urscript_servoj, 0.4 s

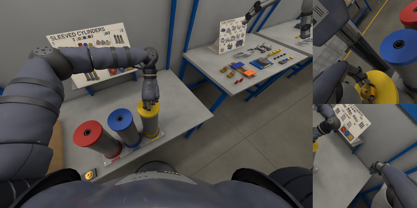R joints 129 67 -96 85 -62 87 160, 502 -361 1368, -1 0 -100, 71 70 0, 96, tips 15 -32 111, 21 124 112, 4 125 112, -12 126 109, -30 121 88. L joints 94 17 -102 85 128 -95 -115, 425 41 1072, 0 -1 -100, 100 -1 0, 26, tips 17 -25 124, 23 -67 125, 6 -67 125, -10 -40 60, -21 -39 54. Torso joints 805. Base. Head 0 55. Camera 123 -1 1506, 57 0 -82, 0 -100 0
servoj([2.2564, 1.1612, -1.6727, 1.4749, -1.0849, 1.5215, 2.7927]) # right
rq_move(0) # right
set_thumb([0.015, -0.032, 0.111]) # right
set_index([0.021, 0.124, 0.112]) # right
set_middle([0.004, 0.125, 0.112]) # right
set_ring([-0.012, 0.126, 0.109]) # right
set_little([-0.030, 0.121, 0.088]) # right
servoj([1.6354, 0.2896, -1.7802, 1.4758, 2.2425, -1.6556, -2.0116]) # left
rq_move(185) # left
set_thumb([0.017, -0.025, 0.124]) # left
set_index([0.023, -0.067, 0.125]) # left
set_middle([0.006, -0.067, 0.125]) # left
set_ring([-0.010, -0.040, 0.060]) # left
set_little([-0.021, -0.039, 0.054]) # left
set_torso([0.805])
set_base([0.000, 0.000, 0.0000])
set_head([-0.0012, 0.9597])

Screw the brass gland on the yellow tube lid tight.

servoj([2.2568, 1.1637, -1.6726, 1.4784, -1.0850, 1.5213, 2.7937]) # right
set_little([-0.029, 0.122, 0.088]) # right
servoj([1.6750, 0.1254, -1.8221, 1.4975, 2.0265, -1.8952, -2.5738]) # left
rq_move(223) # left
set_thumb([0.017, -0.045, 0.118]) # left
set_index([0.023, -0.059, 0.123]) # left
set_middle([0.006, -0.057, 0.121]) # left
set_ring([-0.010, -0.041, 0.058]) # left
set_little([-0.021, -0.040, 0.052]) # left
set_base([0.000, 0.000, -0.0003])
